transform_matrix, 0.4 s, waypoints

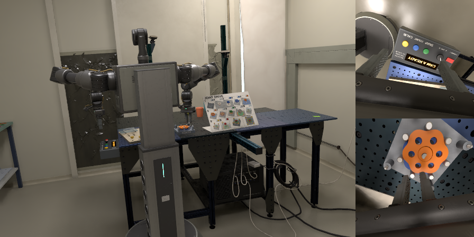R 427 -421 80, 0 0 -100, 81 58 0, 21. L 412 264 148, 0 0 -100, 100 0 0, 102. Base. Camera -1632 426 574, 92 -34 -20, -36 -93 -7
right matrix: -0.581 0.814 -0.004 0.427 0.814 0.581 0.002 -0.421 0.004 -0.002 -1.000 0.080; gripper: 0.021
left matrix: 0.000 1.000 0.000 0.412 1.000 0.000 0.001 0.264 0.001 0.000 -1.000 0.148; gripper: 0.102
base: 0.000 0.000 0.000

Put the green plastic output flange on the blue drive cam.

right matrix: -0.574 0.819 -0.002 0.460 0.819 0.574 0.002 -0.278 0.003 0.000 -1.000 0.105
left matrix: 0.000 1.000 0.000 0.413 1.000 0.000 0.000 0.265 0.000 0.000 -1.000 0.148
